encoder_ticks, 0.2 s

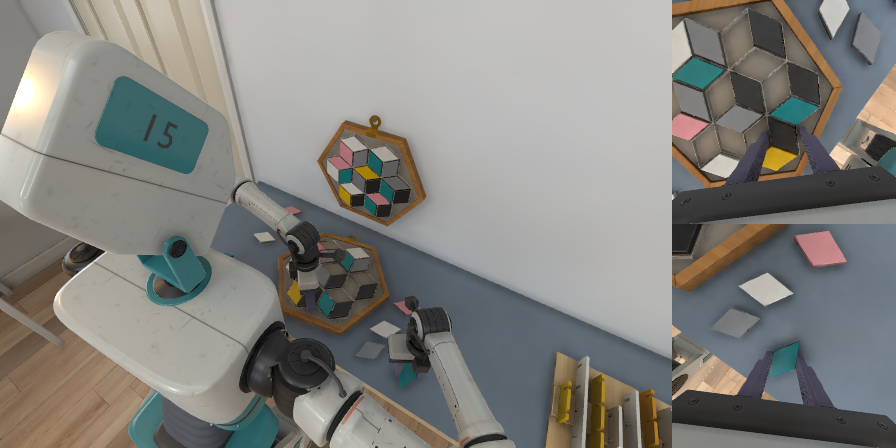R joints 74 104 -87 137 -97 79 8, 253 -399 14, 0 0 -100, 43 -90 0, 43. L joints 94 -1 -97 101 -87 81 47, 316 -83 37, 0 -1 -100, -82 -57 0, 58. Torso joints 313. Base. Camera -75 -358 834, 62 31 -72, 45 -89 0
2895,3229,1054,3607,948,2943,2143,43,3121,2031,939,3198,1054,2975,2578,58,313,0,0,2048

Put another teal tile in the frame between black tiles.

2903,3234,1069,3611,963,2959,2141,33,3129,2035,949,3201,1064,2983,2577,58,313,0,0,2048
